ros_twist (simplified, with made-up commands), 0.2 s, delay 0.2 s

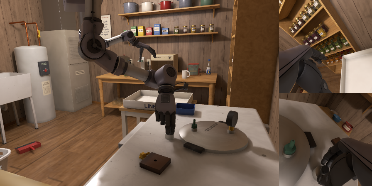R 220 -446 889, 0 0 -100, -50 -87 0, 25, tips 15 25 124, 22 65 126, 5 65 125, -11 40 59, -27 38 54. L 487 327 1105, 22 1 -98, -95 24 -21, 96, tips 15 12 123, 26 -105 124, 5 -106 125, -16 -106 122, -40 -102 103. Base. Camera -149 -1054 1210, 36 90 -24, 92 -38 -3

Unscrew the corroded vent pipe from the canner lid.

right_twist: {linear: {x: 0.000, y: 0.000, z: 0.055}, angular: {x: 0.00, y: -0.01, z: -0.34}}
right_gripper: {position: 0.030}
right_thumb: {thumb_x: 0.000, thumb_y: 0.009, thumb_z: 0.000}
right_index: {index_x: -0.001, index_y: -0.006, index_z: 0.001}
right_middle: {middle_x: 0.000, middle_y: -0.005, middle_z: -0.001}
right_ring: {ring_x: 0.000, ring_y: 0.000, ring_z: 0.000}
right_little: {little_x: 0.000, little_y: 0.000, little_z: 0.000}
left_twist: {linear: {x: 0.000, y: 0.000, z: 0.000}, angular: {x: 0.00, y: 0.00, z: 0.00}}
left_gripper: {position: 0.096}
left_thumb: {thumb_x: 0.000, thumb_y: 0.000, thumb_z: 0.000}
left_index: {index_x: 0.000, index_y: 0.000, index_z: 0.000}
left_middle: {middle_x: 0.000, middle_y: 0.000, middle_z: 0.000}
left_ring: {ring_x: 0.000, ring_y: 0.000, ring_z: 0.000}
left_little: {little_x: 0.000, little_y: 0.000, little_z: 0.000}
cmd_vel: {linear: {x: 0.000, y: 0.000}, angular: {z: 0.00}}
